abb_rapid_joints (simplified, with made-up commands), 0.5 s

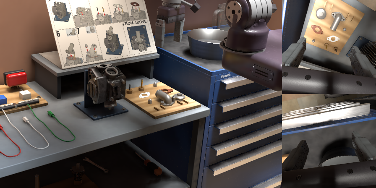R joints -8 -2 39 120 0 23 8, 314 -155 222, 0 0 -100, 0 100 0, 94. L joints -2 17 21 111 0 30 16, 399 176 230, 0 0 -100, -23 97 0, 94. Torso joints 842. Base. Camera -792 1210 703, 72 -56 -40, -59 -80 6
T_ROB_R: MoveAbsJ [-7.5,-2.2,38.9,120.0,-0.1,23.4,7.6], v10, fine, tool0;
T_ROB_R: g_MoveTo 94.0;
T_ROB_L: MoveAbsJ [-2.3,17.3,21.1,111.3,-0.4,30.4,16.1], v10, fine, tool0;
T_ROB_L: g_MoveTo 94.0;
Set_torso [842.3];
Set_base [0.0,0.0,0.0];

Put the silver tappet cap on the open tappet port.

T_ROB_R: MoveAbsJ [-7.5,-2.2,38.9,120.0,0.0,23.4,7.6], v10, fine, tool0;
T_ROB_L: MoveAbsJ [-10.6,28.7,31.0,109.2,-1.4,11.2,67.1], v300, fine, tool0;
Set_base [-0.2,-0.1,0.0];
